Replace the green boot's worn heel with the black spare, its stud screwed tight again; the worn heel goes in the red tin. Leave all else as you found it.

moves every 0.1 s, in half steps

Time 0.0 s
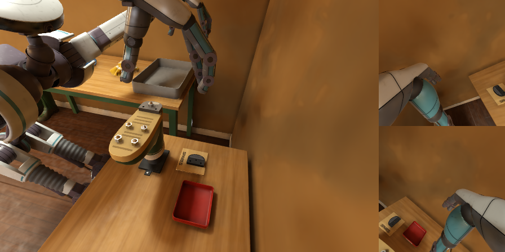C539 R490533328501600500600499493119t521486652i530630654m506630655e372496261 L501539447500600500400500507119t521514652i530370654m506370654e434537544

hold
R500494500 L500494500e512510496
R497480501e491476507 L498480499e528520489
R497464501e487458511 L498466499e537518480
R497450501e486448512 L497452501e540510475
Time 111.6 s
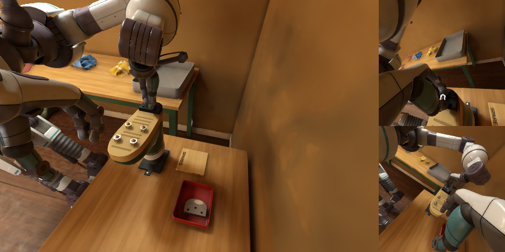C539 R450559303500600500523500597073t521512653i530605655m506604654e355543231 L469583384500600500536500407009t521460653i535429656m508432655e470508464

L503498499500496500500t500501500m500499500
L503498499500494500500t500501500i500499500
L502498501500482500500t500504500i500495499m500495499
L502500501500464500500t500507500i500488499m501487499e498494508
L502500501500438500500t500510500i500485498m501482498
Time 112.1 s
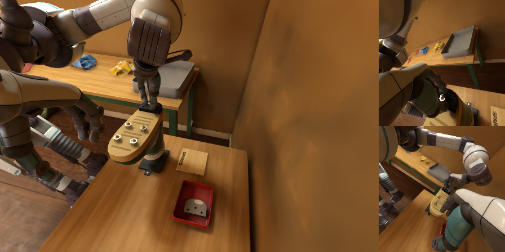C539 R450559303500600500523500597073t521512653i530605655m506604654e355543231 L469583383500600500554500416023t521465653i535421655m508423654e470508465

L500500500500412500500t500506500i498492500m501488500e496496535
L501502503500396500500i498498500m501496500e492498556
L502498501498392499500t501499500i499502501e488496570
L501498503497390501500t501498500i500502500m500502500
L499498502496390502500t501496500m499500500e488526602
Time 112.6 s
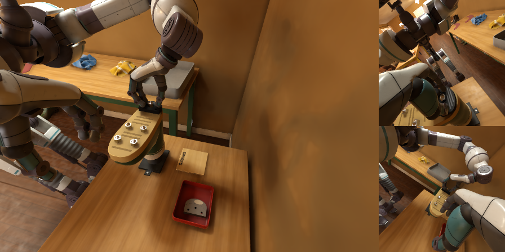C539 R450559303500600500523500597073t521512653i530605655m506604654e355543231 L469582383501600501599499484032t521469653i534416655m509416654e468507479

L501502503496390502500t501491498i499503499m500502499e485544615
L501500503497390501500t500499500i500501500m500501500
L499498502496390500500
L498498499496392500500t499504501i500498501e444466597
L498498499496396500500e437442579
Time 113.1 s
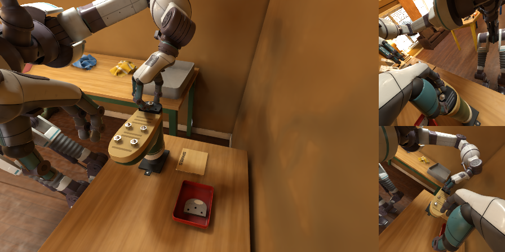C539 R450559304500600500523500597073t521512653i530605655m506604654e355543231 L469583384500600502567498574028t521466653i534418655m509417654e459508505

L498498499496404500500e433426558
L498500499496412500500i500499500e430408535
L499500502497424498500
L497498501497436498500e444416497
L498500499497442498500t501501500e451426485
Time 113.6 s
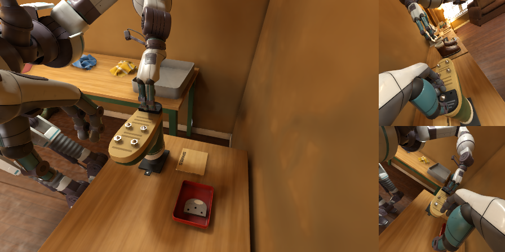C539 R449559303500600500523500597073t521512653i530605655m506604654e355543231 L469583383499600501492499600030t521467653i533417655m509417654e443486511

L500500500498444499500e452422471
L499500502499452497500t501500500e463438473
L497500501499458497500e479468488
L497500501500458500500e491488495
L500500500498458499500e498496496
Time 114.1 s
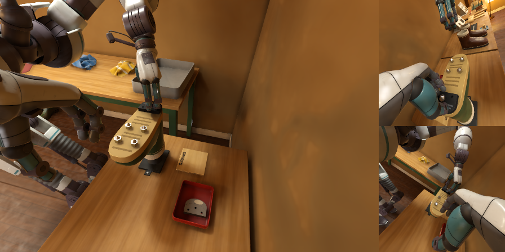C539 R450559303500600500523500597073t521512653i530605655m506604654e355543231 L469583384499600500452499588030t521467653i534417655m509417654e436474506

L503500499499460497500e504504498
L500500500501452498500e521522501
L500500500501438498500e538540499
L501498498499430497500e548548489
L503500499499422497500e550536460
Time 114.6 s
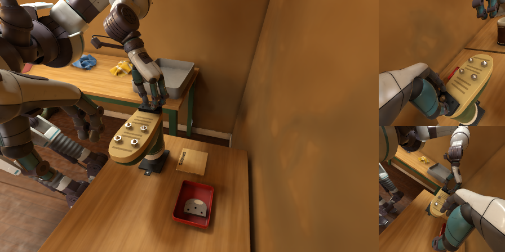C539 R450559303500600500523500597073t521512653i530605655m506604654e355543231 L469582384499600499414500551030t521467653i534417655m509417654e443481506

L501500498500410500500
L499500497501402498500e540490398
L498500496503398499500e563534398
L497504498504396500500e574558400
L502506501504394500500
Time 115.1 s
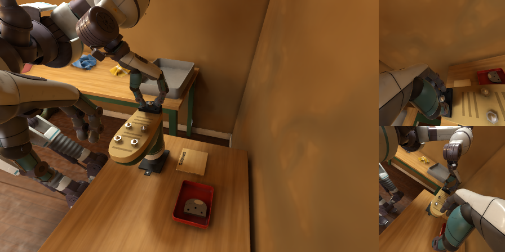C539 R449559303500600500523500597073t521512653i530605655m506604654e355543231 L469582383500600498404499473030t521467653i534417655m509417654e457489485

L500504500504392500500
L497502498504392500500e507484395
L495502497503406502500e496476414
L496502500503432502500
L499502502503454502500
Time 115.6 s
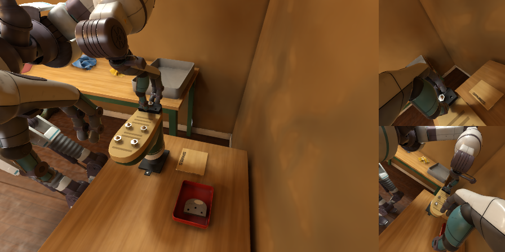C539 R449559303500600500523500597073t521512653i530605655m506604654e355543231 L469583383501600499462500408030t521467653i534417655m509417654e459486463

L501504503503464502500e496492472
L499504502501466503500e468452460
L498502499501466503500e435410438
L497500498499470502500e434416439
L497500498500484500500
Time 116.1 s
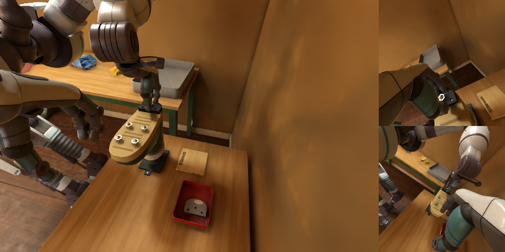C539 R449559303500600500523500597073t521512653i530605655m506604654e355543231 L469583383501600500490500400030t521467653i534417655m509417654e449473451

Li500498500
hold
L502502504
hold
hold
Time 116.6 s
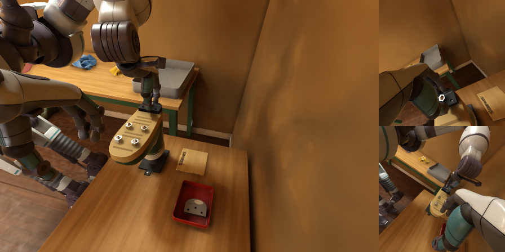C539 R450559303500600500523500597073t521512653i530605655m506604654e355543231 L469583384500600500490500400030t521467653i534417654m509417654e448472450

Lt500496500i500502500m500503500
Lt500495500i500503500m500504500
Li500504500
Lt500496500i500504500m500504500
Lt500496500i500504500m500504500
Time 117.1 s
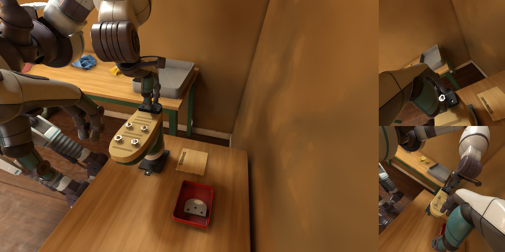C539 R450559304500600500523500597073t521512653i530605655m506604654e355543231 L469583384500600500490500400022t521463653i534419655m509421654e448472450

Lt500501500i500505500m500504500
Li500505500m500504500
Li500506500m500504501
Li499506500m500504501
Li499507499m500505500
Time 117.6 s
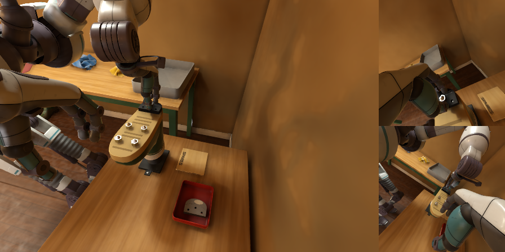C539 R450559304500600500523500597073t521512653i530605655m506604654e355543231 L469583384500600501490501400017t521464653i534424656m509428655e448471450

Li499508499m500506499
Li500508499m500501499
Li500507499
Li500507499
Lt500495499i499503499m500503499
Lt501489498i498505498m500506498
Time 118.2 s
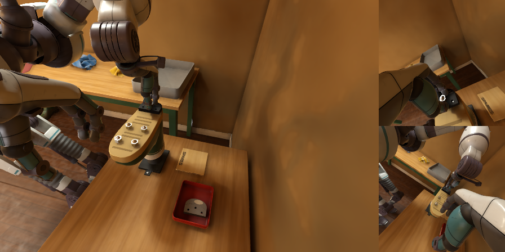C539 R450559304500600500523500597073t521512653i530605655m506604654e355543231 L469583384500600501490501400014t521464653i535431655m509429654e448471450

Lt501484496i498508497m499508497
Li498508497
L499504497499512502500t501485496i498509497m499509497e512514512
L501504498499530502500e531536535
L501504498499560502500e542552558
L501504498498590499500e547564582
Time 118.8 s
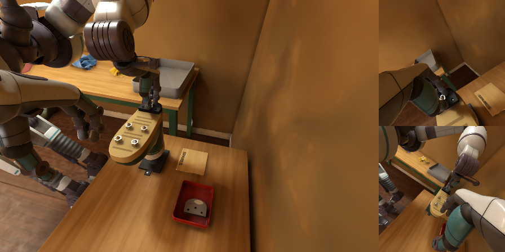C539 R450559303500600500523500597073t521512653i530605655m506604654e355543231 L469583384499600501468501405010t522461653i533431655m509431655e453477457

L501504498498606499500
L501504498498610499500
L499504497498610499500
L498504499499612502500e493530621
L500504500499612502500
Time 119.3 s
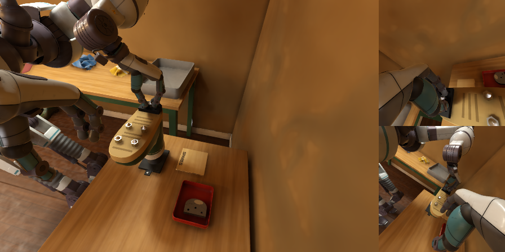C539 R449559303500600500523500597073t521512653i530605655m506604654e355543231 L469583384500600501403500474010t522461653i533431655m509432655e456486482

L500504500497612501500e482552639
L499504502497604501500
L499504502497596501500e478560615
L499506502497588501500
L500506500497580501500t499485496e483548576
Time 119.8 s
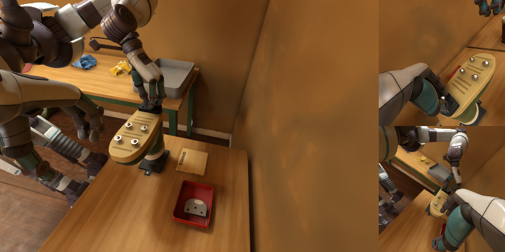C539 R450559303500600500523500597073t521512653i530605655m506604654e355543231 L469583383500600501416499554010t522461653i533431655m509432655e451499512

L501504503499574502500
L501506503499570502500
L502506501498568503500
L502504501498566503500e517576522
L502504501499566502500i499508497
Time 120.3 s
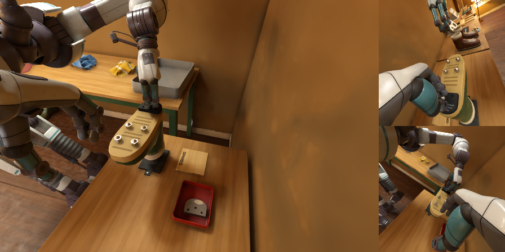C539 R449559303500600500523500597073t521512653i530605655m506604654e355543231 L469583383501600500472500596010t522462653i533431655m509432655e451511521

L501506503499568502500
L502506501501572503500
L502506501502574501500
L502506501502582501500
L502506501502592501500e547558437
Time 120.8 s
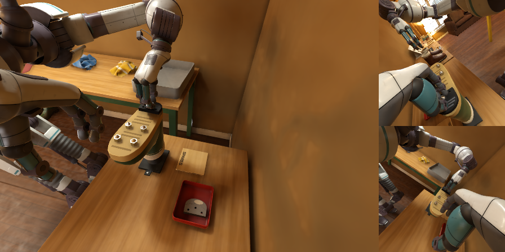C539 R449559303500600500523500597073t521512653i530605655m506604654e355543231 L469583383501600499536500593009t522461653i534431655m509432655e460530517

L502506501503600502500
L502506501503606502500e551532403
L503506499503610502500t498485496i498508498m499508496
L503506499504612500500e543506386
L503504499505612499500e534486390
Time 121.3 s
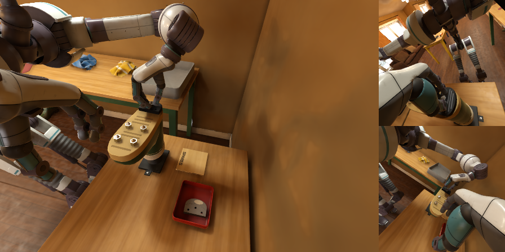C539 R450559303500600500523500597073t521512653i530605655m506604654e355543231 L469583383500600498597501524008t519460653i534429656m508433654e472539493

L502506501504612498500e526482394
L503506499504612498500t502488496i499509496m500506497e516448403
L503506499504612498500e498394410
L503506499504612498500e479356418
L504504500504612498500e468358429
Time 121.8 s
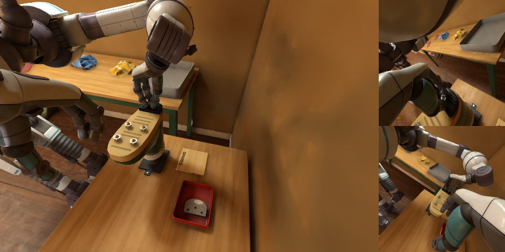C539 R449559304500600500523500597073t521512653i530605655m506604654e355543231 L468583384499600499572500431007t519459652i535429655m508434654e473519470

L504504500502592497500e475410452
L505504499502550497500
L507504500
hold
hold
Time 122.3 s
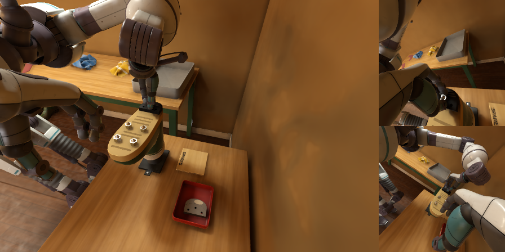C539 R449559304500600500523500597073t521512653i530605655m506604654e355543231 L468583384500600500537500407007t519459652i535429655m508434654e470508464

L505500499t502494499i499506499m500503499
Lt500499500i500501500m500501500
L505498499500498500500t500501500i500499500m500499500
hold
L503498499500496500500t500501499i499499499m500500499
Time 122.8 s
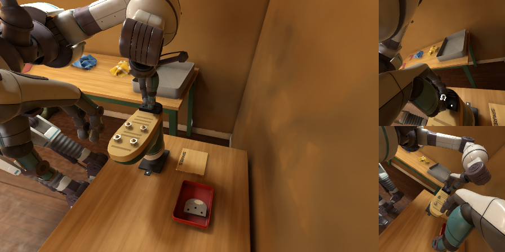C539 R450559303500600500523500597073t521512653i530605655m506604654e355543231 L469583384500600500538500408010t519460652i535427656m508432655e470508464

L503498499498490499500t500501500m500500499
L503500499498474499500t500505500i500496499m500497499e498494508
L502500501500452500500t501508501i500490499m500488499
L502500501500426500500t502509501i499489500m500483500e496496526
L503502502500404500500t502505501i499493500e494498545
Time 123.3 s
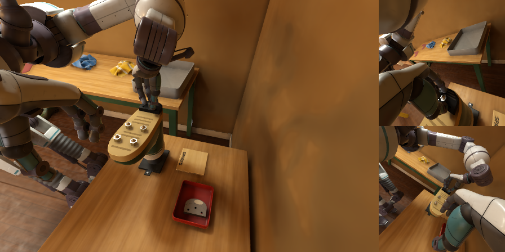C539 R450559303500600500523500597073t521512653i530605655m506604654e355543231 L469583383500600500567500426027t520467653i535418654m508421654e470507467

L503498502497392501500i499498500m501495501e491498562
L501498503497390501500t501499500i500501500m501501500e486496578
L501498503497390501500t501498500e489522596
L499500502497390501500e491550611
L501500503496390502500m500501500
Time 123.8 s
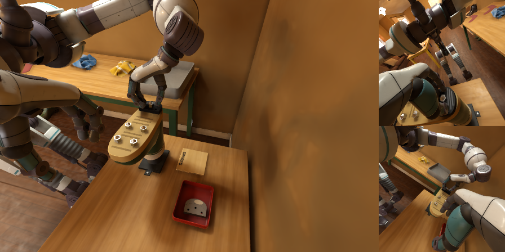C539 R449559303500600500523500597073t521512653i530605655m506604654e355543231 L469583383501600502599499515031t521468653i534417655m509416654e467511487

L502498501495392501500
L500500500496392500500e448474602
L497498501496392500500e436446587
L499498502496398500500
L499498502496408500500e431418545
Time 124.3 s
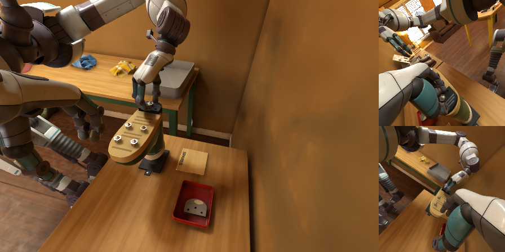C539 R449559303500600500523500597073t521512653i530605655m506604654e355543231 L469583384500600502543498590030t521467653i534417655m509417654e454502510

L500498500496418500500
L500500500497428498500e437406500
L498500499498436496500e444412485
L497500501498440496500e442408468
L497500501498448499500e458432473
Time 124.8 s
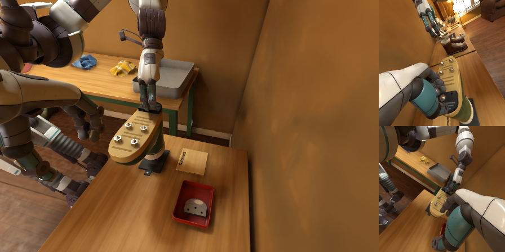C539 R450559303500600500523500597073t521512653i530605655m506604654e355543231 L469583384500600501480499598030t520467653i534417655m509417654e439478508

L498500499498458499500e478470489
L502500501498462499500e490490497
L502500501499464497500t501500500e495494497
L500500500499464497500e499494495
L498500499501460498500e508504495
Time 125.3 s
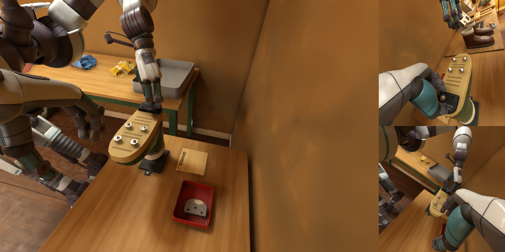C539 R450559304500600500523500597073t521512653i530605655m506604654e355543231 L469583384500600500450500586030t521467653i534417655m509417654e436474506

L499500497500448500500e525526501
L503500499498436499500e540546499
L504498500499428497500e553552485
L502498501501416498500e549526450
L499500497501406498500e541496413
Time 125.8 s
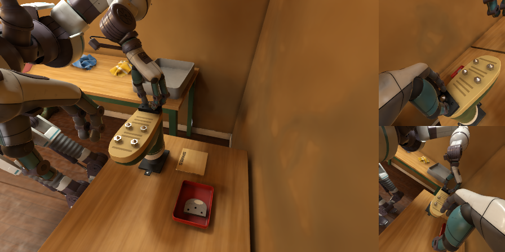C539 R450559304500600500523500597073t521512653i530605655m506604654e355543231 L469583384499600499412500547030t522467653i534417655m509417654e446483502

L499500495501400498500e557520401
L498500496503398499500e575556403
L500504500504396500500
L503506502504394500500
L500502500504392500500
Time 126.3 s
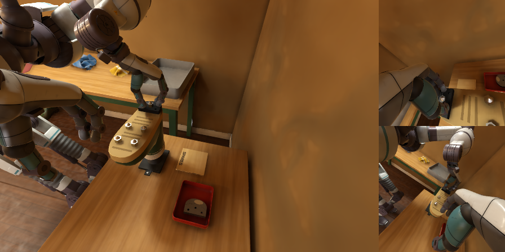C539 R450559304500600500523500597073t521512653i530605655m506604654e355543231 L470583384500600498414499449030t522467653i534417655m509417654e459489478

L494502499504392500500e508488402
L497502498504412500500e496478421
L500502500503440502500
L501502503503458502500i499500500
L499504502501464503500e487480471
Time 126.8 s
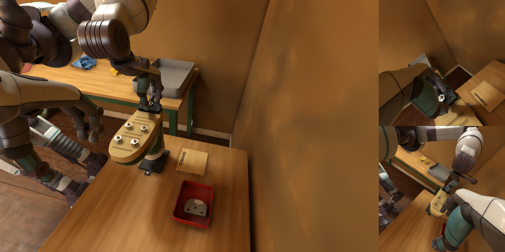C539 R450559303500600500523500597073t521512653i530605655m506604654e355543231 L469583383501600500467500406029t522467653i534418654m509417654e460487461

L497504501501466503500i499499500e451428450
L496502500502466501500e426402430
L497500498500474500500i500497501e441430446
hold
Li500498501
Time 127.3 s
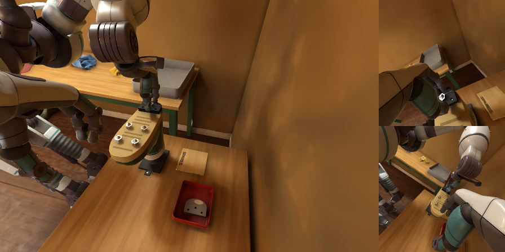C539 R449559303500600500523500597073t521512653i530605655m506604654e355543231 L469583383501600500490500400030t522467653i533417655m509417654e448471450

hold
hold
Lt500499500i501499500
Lt500496500i501504500m500504500
Lt500495500
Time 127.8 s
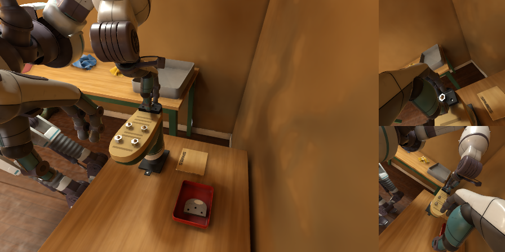C539 R449559303500600500523500597073t521512653i530605655m506604654e355543231 L469583383500600500491500400028t522466653i534418655m509418654e448471450

Li500505500m500504500
Lt499496500i500506500m500504500
Lt499496500i500506499m500504500
Lt500496500i500507499m500504500
Lt500501500i499508499m500505500
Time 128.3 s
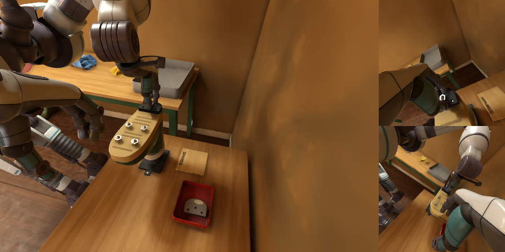C539 R450559303500600500523500597073t521512653i530605655m506604654e355543231 L469583384500600500491500400017t521461653i534423655m509424654e448471450

Lm500504500
Li499506500m499500500
Li500506500m500499500
Li500507499
Lt500497500i500505499m500501500
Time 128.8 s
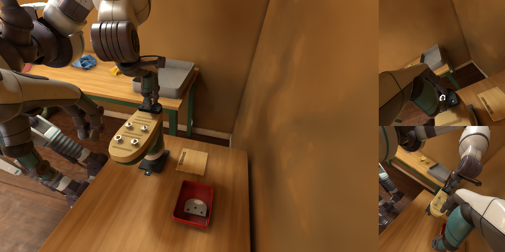C539 R450559304500600500523500597073t521512653i530605655m506604654e355543231 L469583384500600500491500400014t521462653i534429656m509426654e448471450

Lt501488497i498507497m499505498
Lt502480494i497511495m499509496
Lt502477492i497513494m499510495
hold
L500502500500516500500e516516516
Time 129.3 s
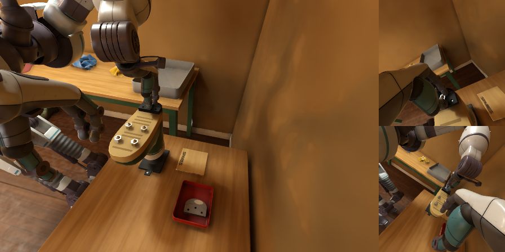C539 R450559303500600500523500597073t521512653i530605655m506604654e355543231 L469583384500600500491500400007t521458652i534431654m508429653e448471450

L500502500500534500500m500507497e536540540
L500502500499564502500i497512496e544552563
L502504501499594502500e545562585
L502502501500608500500
L500502500498612499500
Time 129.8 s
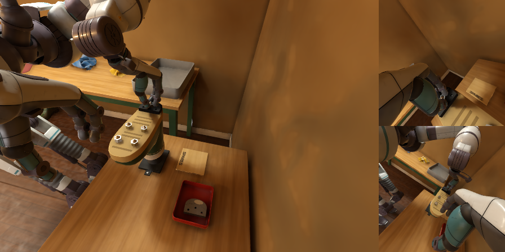C539 R450559303500600500523500597073t521512653i530605655m506604654e355543231 L469583384499600501433500425006t521458652i534432655m508430653e456482466

L500502500498614499500
L500502500498614499500e491532628
L502504501497612501500
L502504501499612502500e483556641
L502504501497606501500
